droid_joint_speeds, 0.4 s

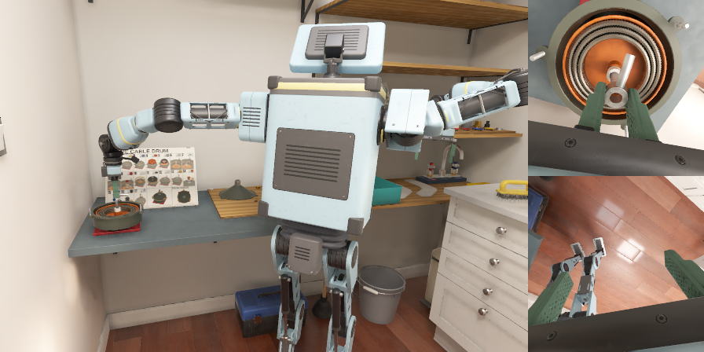R joints -20 116 29 126 108 -77 46, 326 -348 1117, 0 0 -100, 0 -100 0, 110. L joints 92 137 -119 58 112 -66 -125, -228 784 940, -1 0 -100, -64 -77 1, 25. Torso joints 519. Base. Camera -1114 -288 1359, 88 41 -25, 43 -90 3

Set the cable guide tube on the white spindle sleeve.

[0.00, 0.00, 0.00, 0.00, 0.00, 0.00, 0.00, 0.00, 0.04, -0.02, -0.03, -0.04, -0.01, 0.00, -0.02, 0.89, 0.000, 0.000, 0.000, 0.000]
